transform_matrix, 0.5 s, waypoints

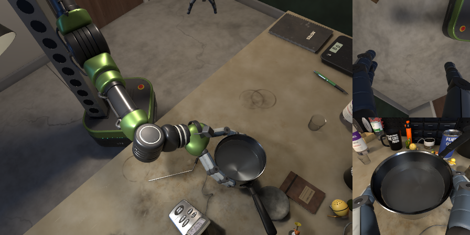R 643 -749 997, 86 -32 -41, -35 -94 0, 122, tips 0 -70 146, 12 70 146, -12 69 147. L 600 220 784, 0 0 -100, -100 0 0, 126, tips 0 75 145, 12 -74 147, -12 -74 147. Camera 542 -1003 1602, -8 54 -84, 100 1 -8
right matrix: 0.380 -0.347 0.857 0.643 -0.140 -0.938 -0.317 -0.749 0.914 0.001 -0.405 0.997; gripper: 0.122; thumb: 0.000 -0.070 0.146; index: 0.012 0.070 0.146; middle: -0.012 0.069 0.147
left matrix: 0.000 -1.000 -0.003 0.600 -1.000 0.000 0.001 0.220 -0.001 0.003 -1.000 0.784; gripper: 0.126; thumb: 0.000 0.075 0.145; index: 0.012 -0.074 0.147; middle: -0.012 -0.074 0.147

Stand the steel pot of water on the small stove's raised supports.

right matrix: 0.380 -0.347 0.857 0.643 -0.141 -0.938 -0.317 -0.749 0.914 0.000 -0.405 0.997; gripper: 0.126; thumb: 0.000 -0.076 0.145; index: 0.012 0.076 0.146; middle: -0.012 0.076 0.146
left matrix: 0.000 -1.000 -0.002 0.600 -1.000 0.000 0.000 0.220 0.000 0.002 -1.000 0.785
